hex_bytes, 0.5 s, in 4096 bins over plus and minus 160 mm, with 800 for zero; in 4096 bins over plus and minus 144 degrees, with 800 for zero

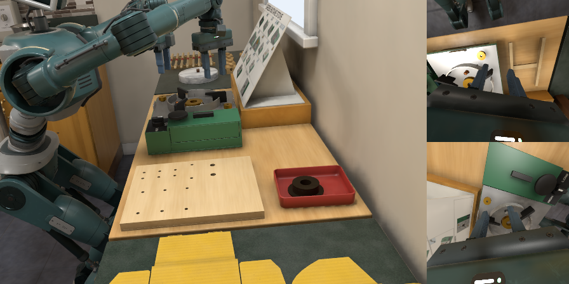R -21 314 1182, 0 100 0, -85 0 -52, 41. L -197 338 1386, -1 100 0, 33 0 95, 41. Base. Camera 506, -3 41 91, 100 8 0

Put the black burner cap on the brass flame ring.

837D418137FF7FF5889FE855C726EC8008008009F8800800800
